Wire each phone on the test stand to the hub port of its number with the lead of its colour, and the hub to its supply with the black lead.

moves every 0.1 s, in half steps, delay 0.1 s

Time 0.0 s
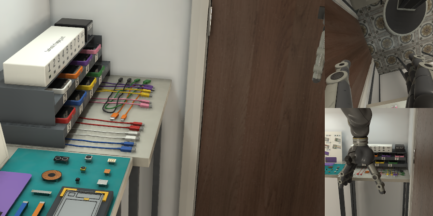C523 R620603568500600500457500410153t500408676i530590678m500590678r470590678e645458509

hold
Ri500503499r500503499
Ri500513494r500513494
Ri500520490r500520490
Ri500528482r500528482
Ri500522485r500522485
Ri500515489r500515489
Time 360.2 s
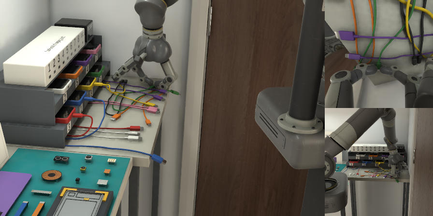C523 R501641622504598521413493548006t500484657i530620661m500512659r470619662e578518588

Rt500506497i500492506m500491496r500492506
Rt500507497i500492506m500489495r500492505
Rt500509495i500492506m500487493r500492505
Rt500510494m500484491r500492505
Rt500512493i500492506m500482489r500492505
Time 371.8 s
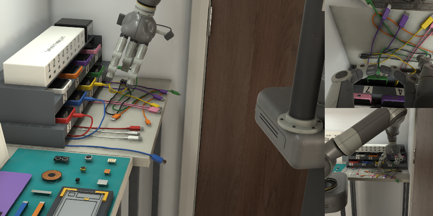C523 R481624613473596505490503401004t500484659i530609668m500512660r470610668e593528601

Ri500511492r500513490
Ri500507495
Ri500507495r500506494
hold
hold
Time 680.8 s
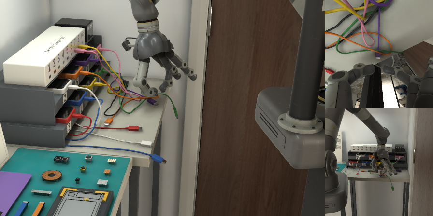C523 R506633586520598491563495578019t500478658i530625657m500520660r470625657e549508534

R493522507500518500500
R493530507500520500500
R497532502500516500500
R500524500501510502500
R500516500
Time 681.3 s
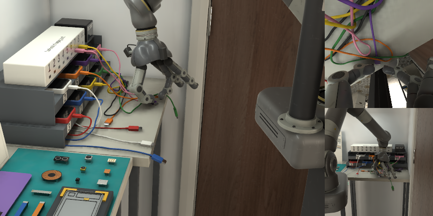C523 R505640587518598488574494568019t500478658i530625657m500520660r470625657e544513536

R493510504500498500500
R488504510500494500500
R484502512500488500500
R482500513500484500500
R481498514500482500500
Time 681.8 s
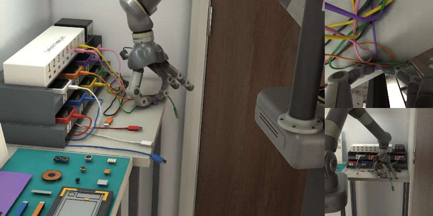C523 R501641589519598490568495573019t500478658i530625657m500520660r470625657e542515538

R482500513500482500500
R488500510500486500500
R491500508501492502500
hold
hold
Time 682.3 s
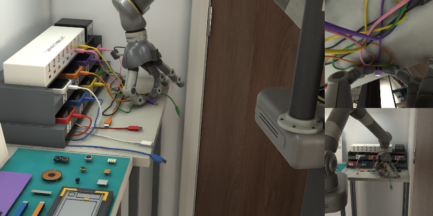C523 R498641592520598492560495580019t500478658i530625657m500520660r470625657e541517539

hold
hold
hold
hold
hold
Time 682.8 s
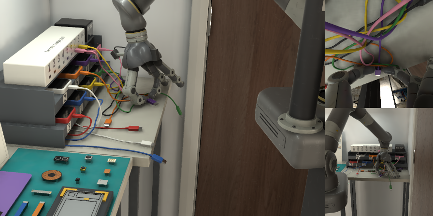C523 R498641592520598492560495580019t500478658i530625657m500520660r470625657e541517539

hold
R502498499503500505500t500502500m500498500
R502496499505500508500t500505497i500497503m500492496r500497503
R502492499509500511500t500511495i500493506m500483492r500493506
R502494499509500511500t500514493i500493506m500479488r500493506
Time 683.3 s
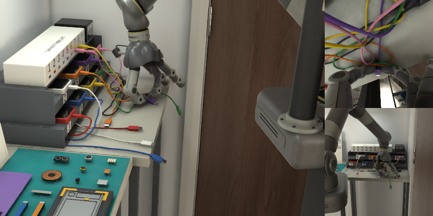C523 R498641592514599496560495580010t500481656i530623659m500514657r470623659e543514537

Rt500511495i500492506m500484492r500492506
Rt500509496i500492506m500487494r500492506
Ri500492506m500488495r500492506
Rt500509496i500492505m500490495r500492505
Rt500507497i500492505m500491497r500492505
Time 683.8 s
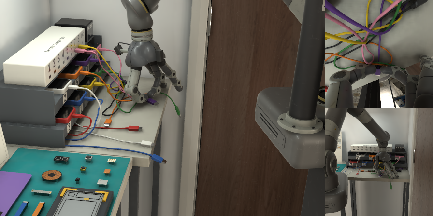C523 R498640592512599498560495580009t500482658i530611668m500514659r470611668e545512536

Rt500506497i500492505m500493497r500492505
Rt500505498i500492505m500494498r500492505
Rt500504498i500492504m500495498r500493504
Rt500503499i500496502m500497499r500498501
Ri500499500r500503498
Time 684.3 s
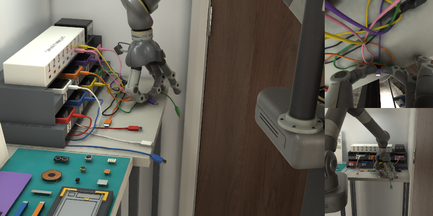C523 R498640592512599498560494579009t500483658i530604672m500515660r470600674e545512536

Rt500502499i500504498m500498499r500507495
Rt500504498i500507496m500495497r500510494
Rt500508496i500505497m500488493r500507496
Rt500513493i500499500m500480488r500501500
Rt500515491i500495503m500477485r500494503
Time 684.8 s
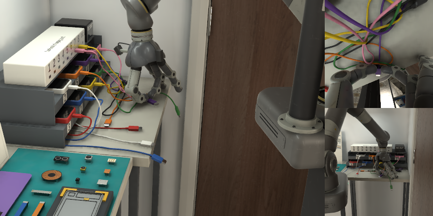C523 R498640592512599498560495580009t500483658i530609669m500515660r470610669e545512536

Ri500492504r500494504
Ri500492505r500494504
R500498500t500516490i500492504r500493504
R500496500i500492504m500477485r500496502
R501492497499498498500
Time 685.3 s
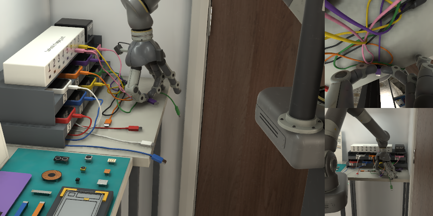C523 R498639592512599498560494579008t500483659i530601673m500515660r470600675e545512536

R506488494496498490500i500494503m500476485r500498500
R514486489497498483500
R523486481493496478500i500497501r500497501
R529484475493494478500r500497502
R530486476494492480500
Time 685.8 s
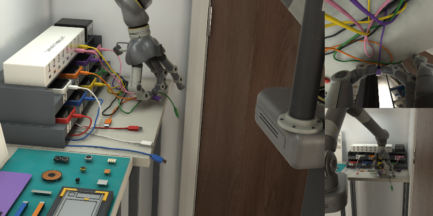C523 R503636588526596495556489582008t500483659i530594676m500514660r470597675e543513534

R525488480496492486500
R514494489497494492500
R505498497
hold
hold
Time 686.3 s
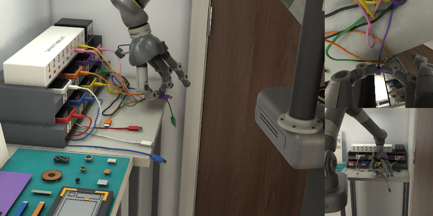C523 R507634585533594495552486584008t500483659i530594676m500514660r470595677e543513533

hold
hold
hold
hold
hold
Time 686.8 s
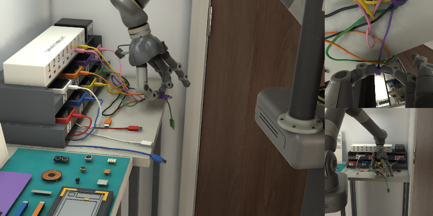C523 R507634585533594495552487584008t500483659i530594676m500514660r470595677e543513533

hold
R505490497498500497500
R507478493495498492500
R511470491491496489500
R514466489490496488500
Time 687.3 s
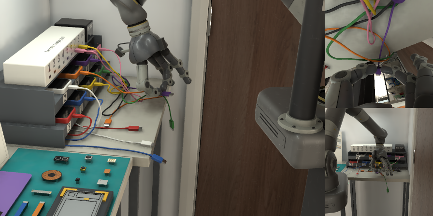C523 R508630584538592492550487586008t500483659i530594676m500514660r470595677e544513534

R518460487491496486500
R522454482490494485500
R526452477491492486500
R529452475495492489500
R533452470498490489500
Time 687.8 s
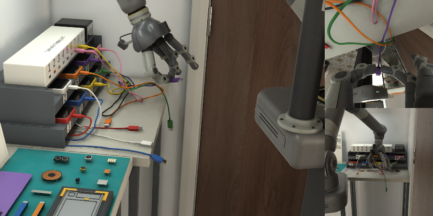C523 R515617578549587489543487589008t500483659i530594676m500514660r470595677e548509532

R533452470499486491500
R530456469501482494500
R528462466503480498500
R524466466506478501500
R520472471507478503500
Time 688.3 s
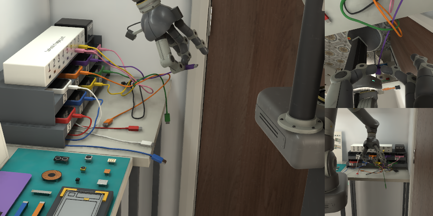C523 R523606570552586500527484595008t500483659i530594676m500514660r470595677e561499525

R517478478504482502500
R512482481503486501500
R505490490
R502496496500498500500
hold
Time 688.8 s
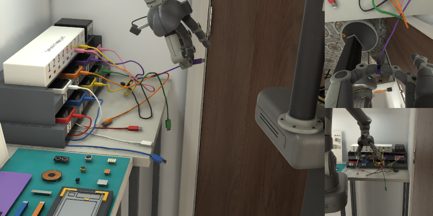C523 R525602566550586508517482597008t500483659i530594676m500514660r470595677e568494522

hold
R502500499
hold
hold
hold
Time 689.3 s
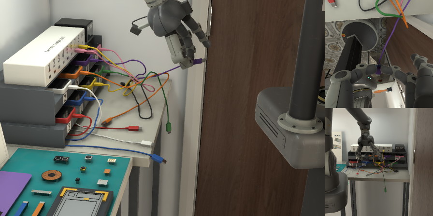C523 R526602566550586507517482597008t500483659i530594676m500514660r470595677e568494522

R500500500
hold
hold
hold
hold
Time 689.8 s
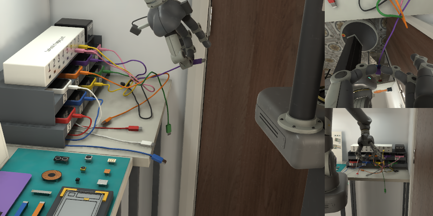C523 R526602566550586507517482597008t500483659i530594676m500514660r470595677e568494522

hold
hold
hold
hold
hold
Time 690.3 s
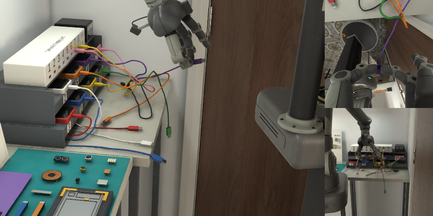C523 R526602566550586507517482597008t500483659i530594676m500514660r470595677e568494522

hold
hold
hold
hold
hold
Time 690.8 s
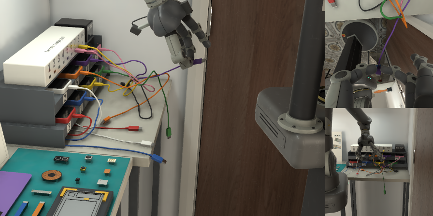C523 R526602566550586507517482597008t500483659i530594676m500514660r470595677e568494522

hold
R494498499503486505500
R488496496505470508500e525488484
R482494495505458511500
R478496495505450516500
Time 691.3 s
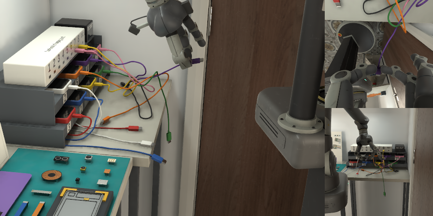C523 R523602566543588519499480598008t500483659i530594676m500514660r470595677e573492520

R475496497504442518500
R472494496506434520500
R465494496501426521500
R458496498498420520500
R455498500497418518500
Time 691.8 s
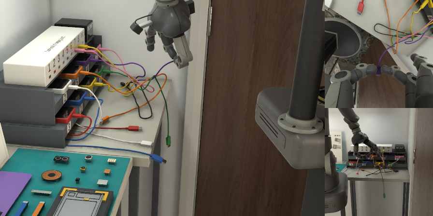C523 R513601565507593537443473578008t500483659i530594676m500514660r470595677e591486522

R453498496495420515500
R453498496495426510500
R455498500495430508500
R457498499496432505500
R458498498497436502500
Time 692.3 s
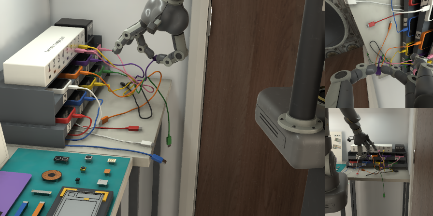C523 R500601564477594526408470524008t500483659i530594676m500514660r470595677e598485525

R458498498498440501500
R457498496502438499500
R456498494503436498500e475506513
R455498493505434497500
R451498493508430497500
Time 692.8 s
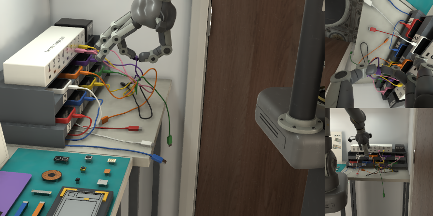C523 R488600562468594511410473467008t500483659i530594676m500514660r470595677e592487527

R447500491508430497500
R441504489508430495500
R435506491510426494500
R434508492512428493500
R437508490512432493500
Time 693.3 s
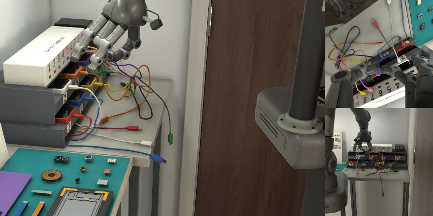C523 R471602559471596498451483414008t500483659i530594676m500514660r470595677e576492533

R444506493512440493500
R453506496512450493500
R464506499510462494500
R474506500510472494500
R485504502507484496500
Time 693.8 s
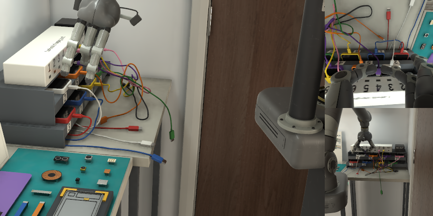C523 R459604558480598497492496400008t500483659i530594676m500514660r470595677e562499537

R496500500502494499500
hold
hold
hold
Ri500507497r500508495
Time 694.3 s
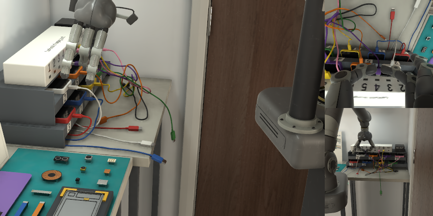C523 R459604558480598498495497400008t500483659i530594676m500514660r470595677e562499537

Ri500514493r500514492
Ri500514492r500514492
Ri500514492r500513492
R500500500i500513491r500513491
Ri500513491r500513491
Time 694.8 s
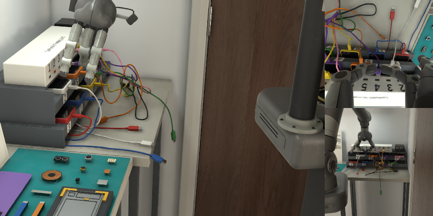C523 R459604558480598498495496400008t500483659i530613666m500514660r470613666e562499537

Ri500512491r500511491
Ri500509493r500509493
hold
hold
R494496501
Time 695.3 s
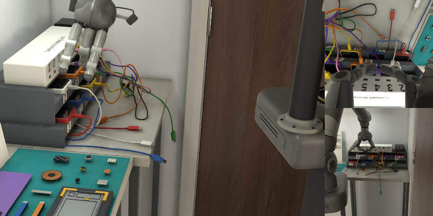C523 R459604558480598498495497400008t500483659i530626656m500514660r470626656e562499537

R485494502501500502500
R482496502
R482500502
R487502501
R489504502
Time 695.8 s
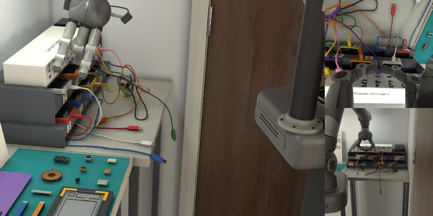C523 R455603558480598498495497400008t500483659i530626656m500514660r470626656e559501538

R494502501499500503500
R496502500
hold
hold
hold
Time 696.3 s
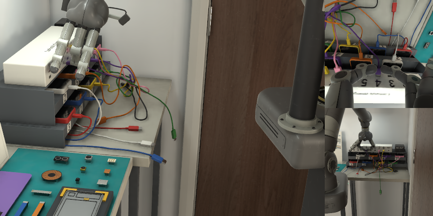C523 R454604559479598498495497400008t500483659i530626656m500514660r470626656e558502538

hold
hold
hold
R497500499501500502500
R497500499501500513500
R499500498502500525500
